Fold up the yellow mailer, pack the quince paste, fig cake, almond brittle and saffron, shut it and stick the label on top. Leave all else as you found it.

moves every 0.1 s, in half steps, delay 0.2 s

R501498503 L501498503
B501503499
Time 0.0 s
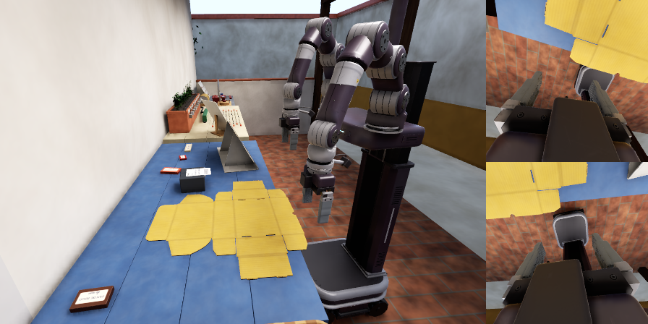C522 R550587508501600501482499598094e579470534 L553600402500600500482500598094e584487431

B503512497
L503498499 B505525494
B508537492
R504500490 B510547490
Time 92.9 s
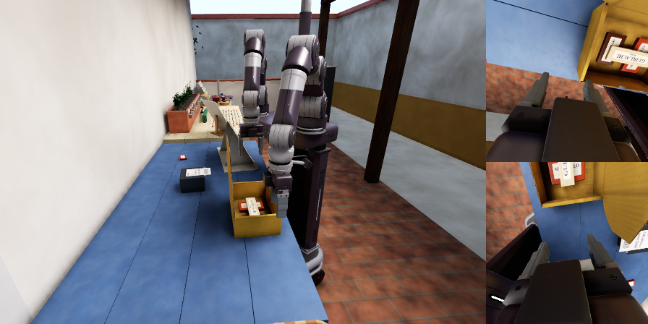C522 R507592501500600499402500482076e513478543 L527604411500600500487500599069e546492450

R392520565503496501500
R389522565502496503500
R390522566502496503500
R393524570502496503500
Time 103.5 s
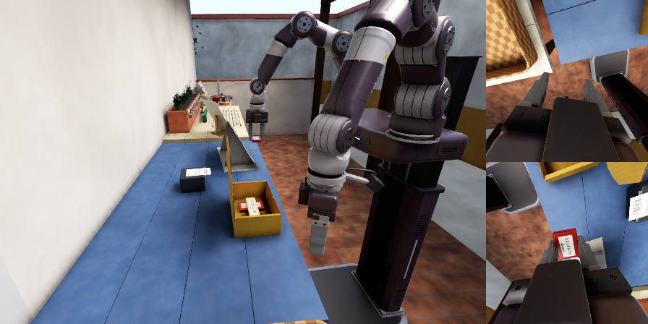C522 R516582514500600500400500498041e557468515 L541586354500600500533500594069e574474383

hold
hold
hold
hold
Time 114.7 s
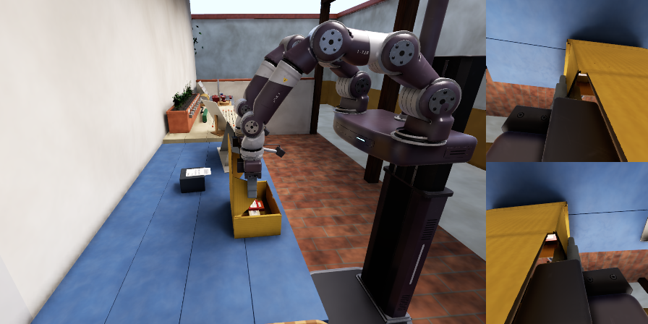C522 R501599480500600500486500599007e547489492 L507598421500600500489500599007e554488418

R513508493493512517500 L511508508502488517500
R521514500490502527500 L520514504504498527500
R524520502488500530500 L524520502503500531500
R521520503487500532500 L522520501502500533500
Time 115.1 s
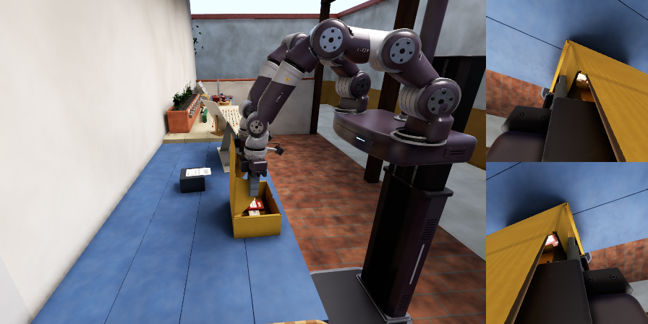C522 R503600477491600498505503600007e549487490 L508599424491600500471497596007e555487421

R517518502487500527500 L518518501505500528500
R514516503489502524500 L516516504507498524500
R513518500491504525500 L519520508504496527500
R514522492494504528500 L522522519499496531500
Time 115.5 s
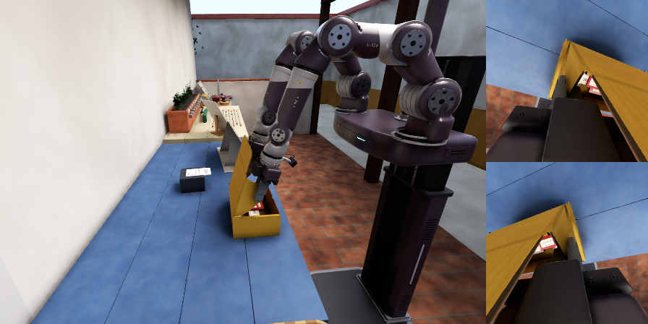C522 R506604478470595491502510599010e553486491 L511603423469595502475490596009e559485421

R514524487494504531500 L516524513494500531500
R515524494499504531500 L511522506491496529500
R511518497503502524500 L507516499490496522500
L504506500496498511500
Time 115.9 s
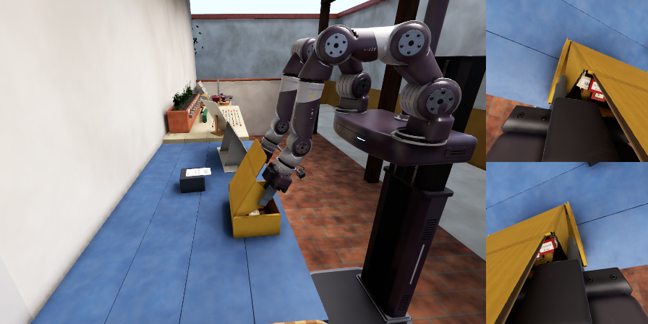C522 R509609478450586491502511599007e558491490 L515608425449586497475489596007e560490424

hold
hold
R502500501500500500500
hold
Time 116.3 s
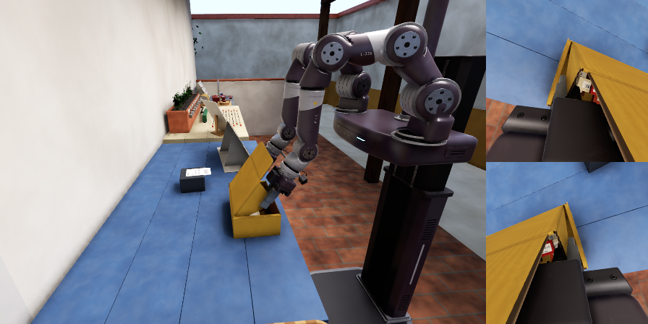C522 R510611478443582493502510599007e559495488 L515610425444582493474490596006e560494427

hold
R503498499500500500533
hold
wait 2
R526494503500498500500
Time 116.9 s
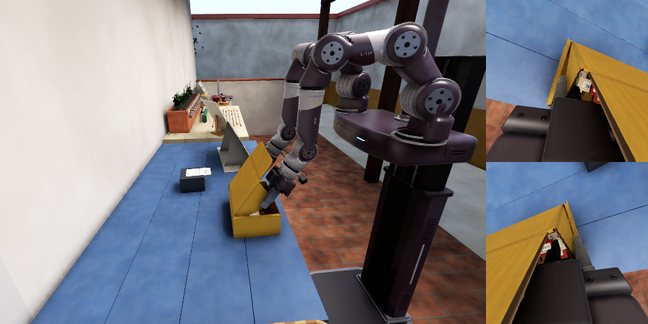C522 R510611478443582493502510599040e559495487 L515610425444582494474490596006e560494427

R569486508503494499500
R587468507515474497500
R572444498534444491500
R549430493546422486500
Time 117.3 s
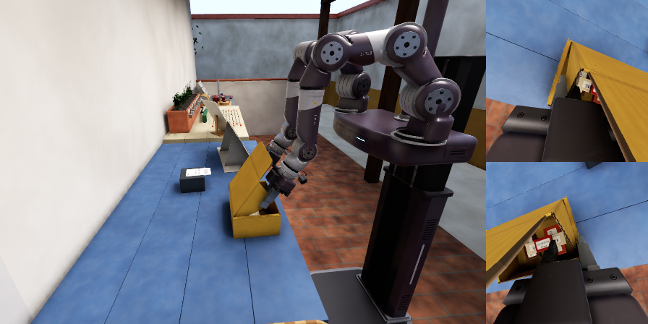C522 R516610478444582493501509600040e561493487 L515610425444583494474490596006e560494427

R539424491551416482500 L500498500499500502500
R531422485552414487500
R522420471551410498500
R512418461548410508500
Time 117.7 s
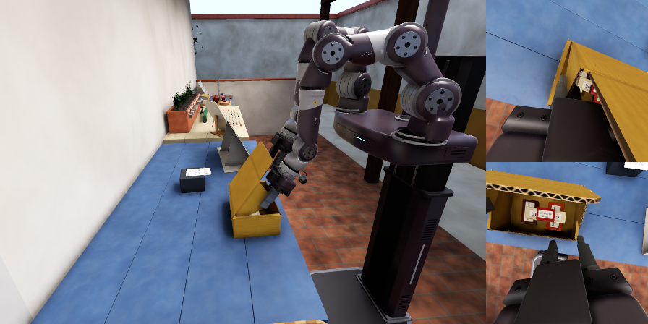C522 R528596477455589493453483587040e569476488 L515610425444582493474490596006e560494427

R506418455547410514500
R496422445542416518500
R481426435535430524500
R463458434523452524500
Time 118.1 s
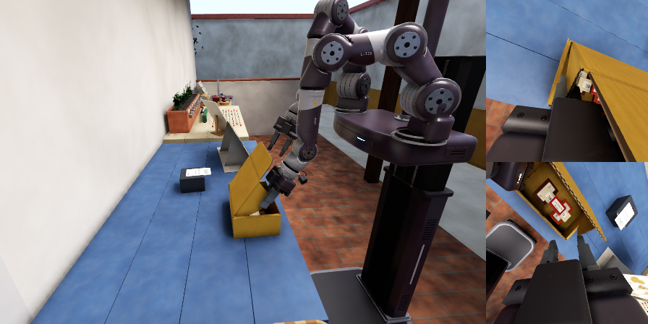C522 R531579470456590496414459531040e575461484 L515610425444582493474490596006e560494427

R446510444511478517500
R449534461501494510500
R471522482
hold
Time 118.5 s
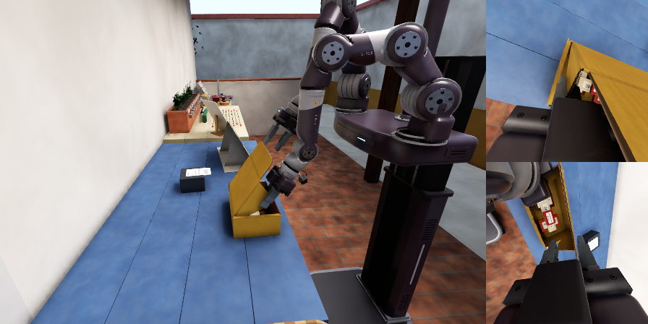C522 R523571457445583494417445491040e577459478 L515610425444582493474490596006e560494427

hold
hold
R503498499499500502460 L502498501499500502540
L502498501499500502540
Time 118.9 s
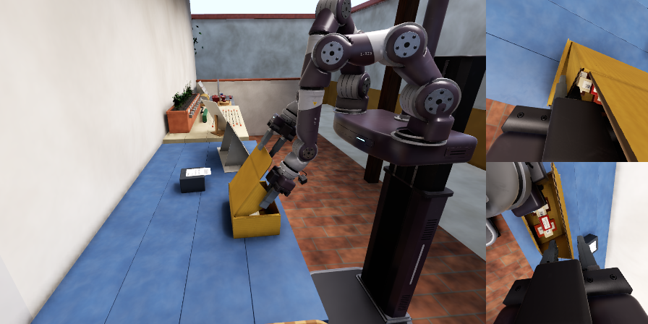C522 R519574455444582493418443491040e574462476 L515610425444582493474490596006e560494427

L502498501499500502540
L502498501499500502540
L502498501500500500540
L502498501500500500540
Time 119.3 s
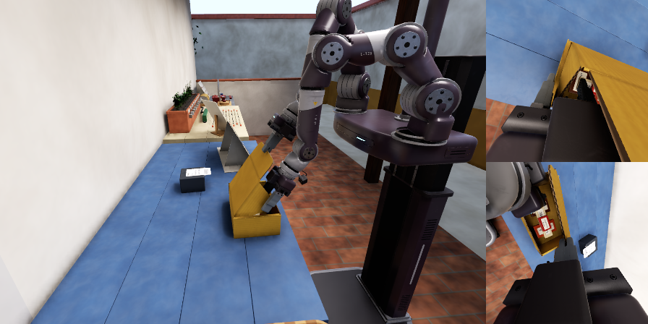C522 R519574455443582493419442491002e574462476 L515610425443582493474490596046e560494428

L500498500500500500516
hold
L502498501
hold
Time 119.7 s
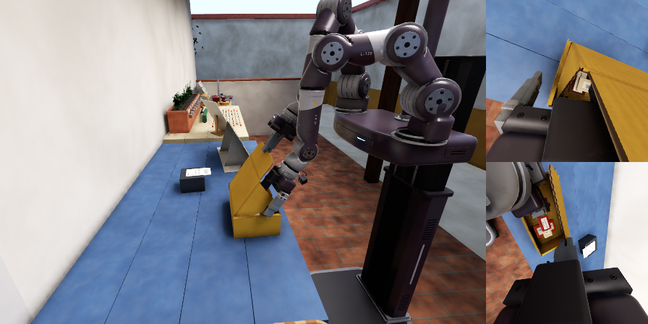C522 R520574455442581493419442490002e574462476 L515610425443582493474490596094e560494428

L523496503
L562494507
L577496492503502499500
L564502462508508498500
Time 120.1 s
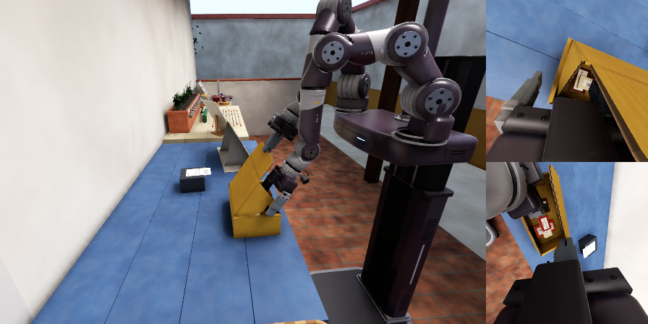C522 R520574455443582493419442490002e574462476 L518609426443582493474490596094e560494428

L540508435514514496500
L522512418516516495500
L505514419516516495500
L484514430515514497500
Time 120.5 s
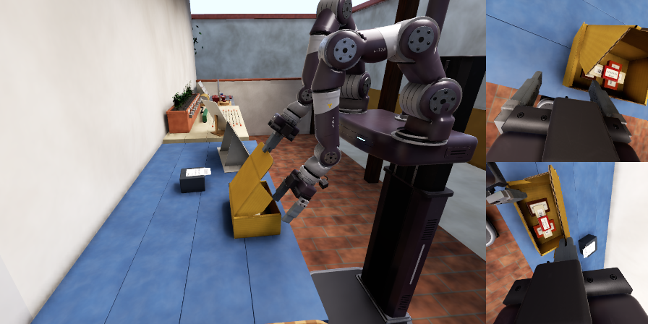C522 R520574455443582493419442490002e574462476 L530610416445583503481484597094e562493418

L455512453511510497500
L427512479
L430514503
L460518519
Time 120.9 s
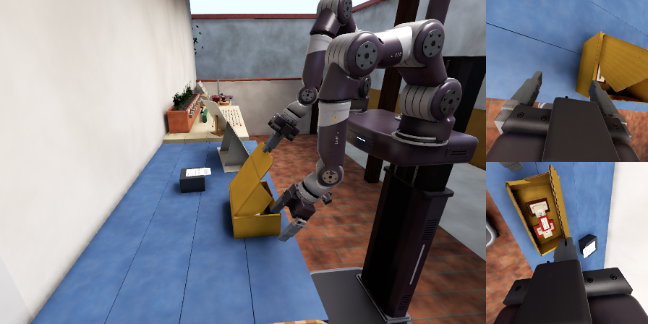C522 R520574455443582493419442491002e574462476 L524614403448584516489475596094e561496397

L486518522
L498518517
R504504505501500507500 L500516512
R511508504497500521500 L502514505
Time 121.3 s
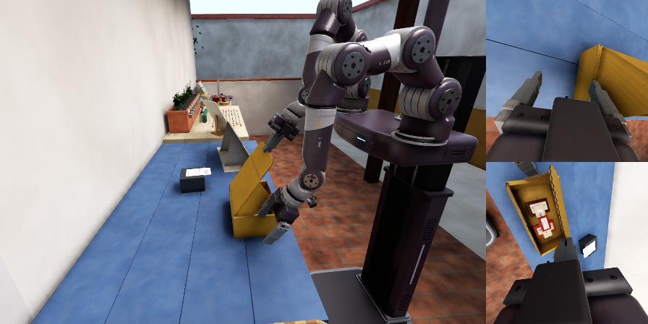C522 R520574455443582493419442491002e574462476 L516618405448584515489476596094e557500399

R516516504496500541500 L503512504
R517522502494500558500
R513526500492502569500
R508532498490502577500
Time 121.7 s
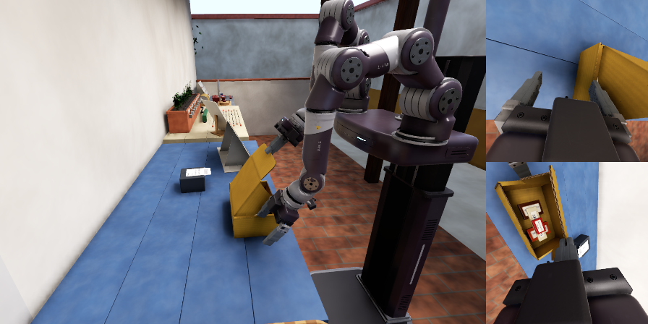C522 R522576455427568491433426492002e575467472 L516619406447583517489474596094e557503399

R504536497491500579500
R505538496490498577500
R504530497492498557500
R504516497
